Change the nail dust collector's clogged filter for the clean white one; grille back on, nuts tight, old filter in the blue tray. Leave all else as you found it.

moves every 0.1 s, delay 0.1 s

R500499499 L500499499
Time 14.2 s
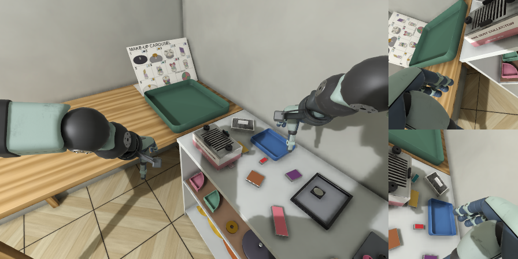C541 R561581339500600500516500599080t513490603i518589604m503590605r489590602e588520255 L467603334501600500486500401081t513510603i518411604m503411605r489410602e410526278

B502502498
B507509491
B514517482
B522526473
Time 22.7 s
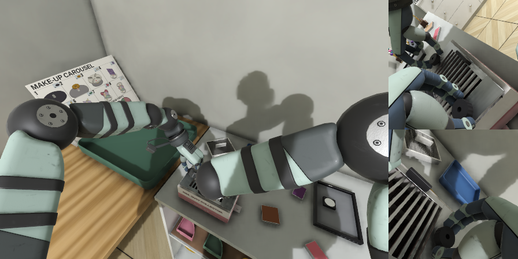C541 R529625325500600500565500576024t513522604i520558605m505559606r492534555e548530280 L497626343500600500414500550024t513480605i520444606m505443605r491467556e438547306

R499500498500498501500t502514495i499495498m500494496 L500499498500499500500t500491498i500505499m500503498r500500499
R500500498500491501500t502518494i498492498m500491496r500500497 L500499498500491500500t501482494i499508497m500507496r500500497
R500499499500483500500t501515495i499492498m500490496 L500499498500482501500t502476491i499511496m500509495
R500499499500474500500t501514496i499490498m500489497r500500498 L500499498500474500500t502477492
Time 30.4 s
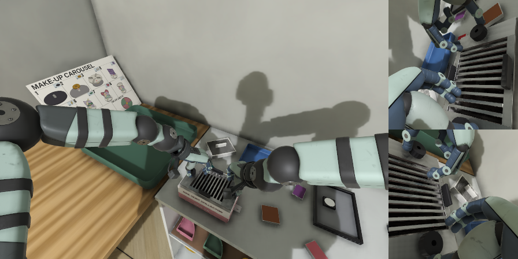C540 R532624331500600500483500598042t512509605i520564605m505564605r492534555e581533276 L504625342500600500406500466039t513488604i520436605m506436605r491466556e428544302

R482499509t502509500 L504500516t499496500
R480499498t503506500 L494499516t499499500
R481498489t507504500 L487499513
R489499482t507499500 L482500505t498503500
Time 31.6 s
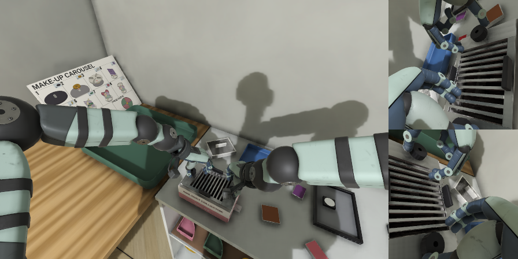C540 R532624331500600500483500598046t516505605i520564605m505564605r492534555e580533276 L504625343500600500406500466042t514490605i520436605m506436605r491466556e428544303

R483499510t497510500 L504500516t498495500
R479499499t501510500 L494499516
R481499490t507509500e489501504 L486499514t495498500
R487499483t512505501e496499501 L481499508t495501500
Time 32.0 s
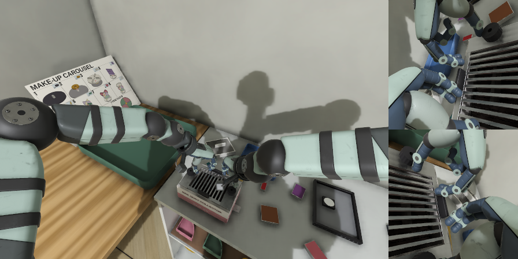C541 R528624335500600500483500599037t501514603i520564605m505564605r492534555e575533278 L507625347500600499406500467033t516483605i520439605m506436605r491466556e431545304

R495499479t515497502 L479500497t494504500
R506500481t512491502 L483500486t496507500
R514501484t507486503 L489500479t500510501
R515501486t501484502 L493501481t503510501
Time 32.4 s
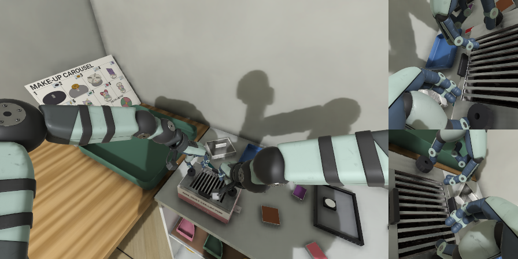C541 R526624328500600500482500598024t517527602i520564605m505564605r492534555e576532276 L501625347500600500406500466030t507479603i520436605m506436605r491466556e427545301

R511503486t496485502 L494502488t507506501
R505502491t494492500 L495501496501500500500t504501500
Rt495500500 Lt502498500
Rt496504500 Lt501497500
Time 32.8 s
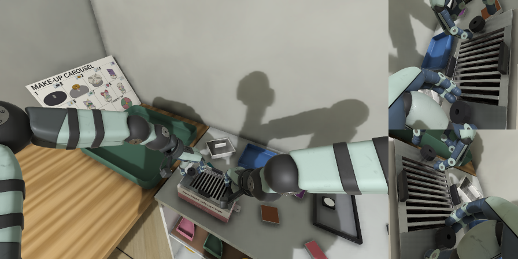C541 R529625325500600500483500598040t517511605i520564605m505564605r492534555e579531275 L497625343500600501406500466040t512489605i520436605m506436605r491466556e422545301

hold
Lt500498500
Lt500499500
R500500499 L500500499
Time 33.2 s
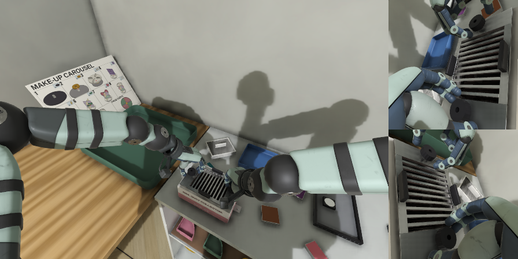C541 R529625324500600500483500598036t513514605i520564605m505564605r492534555e579531275 L497625343500600501406500466037t512486605i520436605m506436605r491466556e422544300

L499501500
R500500500
L500500499
hold
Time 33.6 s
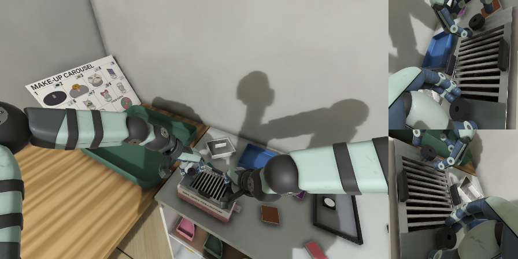C541 R529625325500600500483500598036t513515605i520564605m505564605r492534555e579531275 L497626343500600501406500466037t512485604i520436605m506436605r491466556e422545300

hold
R511498507 L505498500
R519497517 L510497501499500500500
R515497525 L514498497
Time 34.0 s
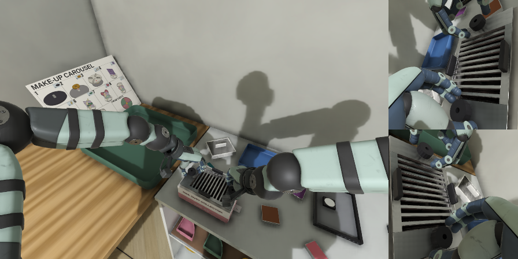C541 R532625327500600500483500599036t513515605i520564605m505564605r492534555e581532275 L498626344500600501406500466037t512485605i520436605m506436605r491466556e423545301

R502499527 L516499492
R484499521 L518498494t501496500
R474499512 L518498501t501493500
R477500495 L512499511t500493499
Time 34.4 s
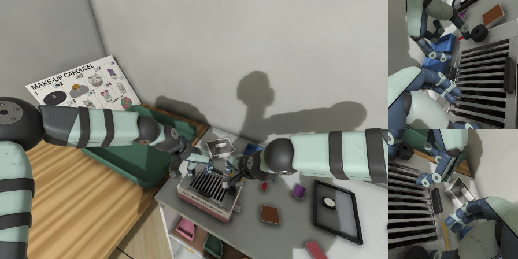C541 R532624336500600500483500598036t513515605i520564605m505564605r492534555e580534277 L504625342500600500406500466041t513490605i520436605m506436605r491466556e427544302

R484500483 L506499516t499493499
R489499477e498498498 L496500517t496496499
R493500475i504496500 L487499514
R507501481t500490501i501499500 L481499507t498502500
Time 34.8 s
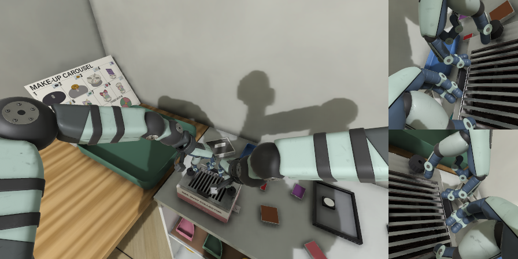C541 R524624331500600500483499599027t514524604i519564605m505564605r492534555e574533278 L506625348500600500406500466030t514480604i520439605m506436605r491466556e431545303

R516501486t498488501 L481500496t498506501
R516502487t496489500 L486501487t499510502
R510503486t493492500 L492501481t502512502
R503501490t495498500 L492502482t506511502
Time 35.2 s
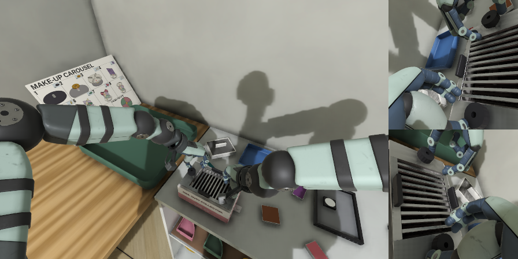C541 R529624326500600500483500598039t514512605i520564605m505564605r492534555e579532275 L500624347500600501406500466032t505481603i520436605m506436605r491466556e427544302

Rt499503500 L491503486500500500500t510506501e488504498
R500499498 L493502493t508501500
Rt501504500 Lt501497500
Lt499496500
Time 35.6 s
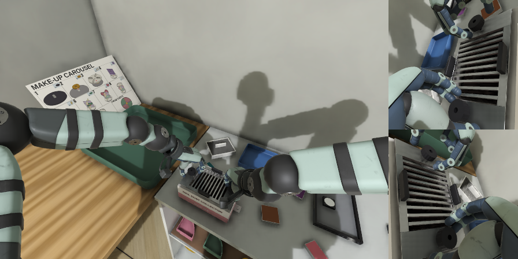C541 R529625325500600500483500598038t512513605i520564605m505564605r492534555e580532275 L497626343500600500406500466041t515489605i520436605m506436605r491466556e422545301

R501500499 Lt498496500
L502499498
L510497495
R501499499501500501500 L520496494
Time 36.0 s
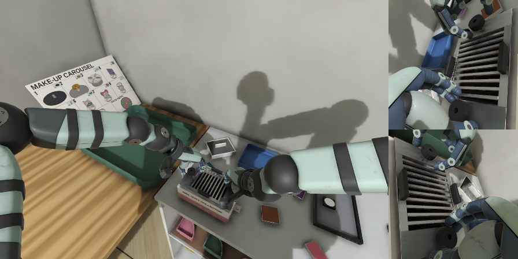C541 R529625324500600500483500598036t512515605i520564605m505564605r492534555e579532275 L498626343500600500406500466037t513485605i520436605m506436605r491466556e422545301

L523497497
R501500499 L520499504
L513499512
L505499516t498497499
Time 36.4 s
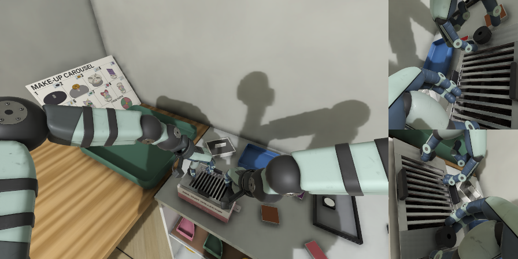C541 R529625325499600501483499598036t512515605i520564605m505564605r492534555e580532275 L506625343500600500406500466038t515486605i520436605m506436605r491466556e428544303

L495500517t496498499
L487500514t495499499
L481500508t495502500
L480501497t495505501
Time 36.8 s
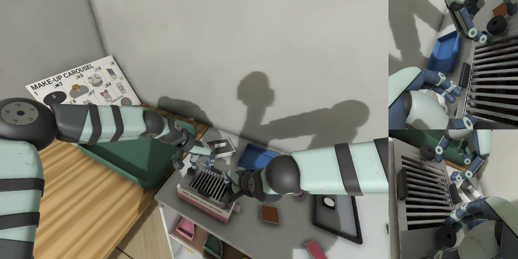C541 R529625325499600501483499598036t512515605i520564605m505564605r492534555e580532275 L505624349500600500406500466030t514479603i520437605m506436605r491466556e430546304

L484501487t497508501
L489501481t500511502
L490503482t504511502
L491503486t509508502
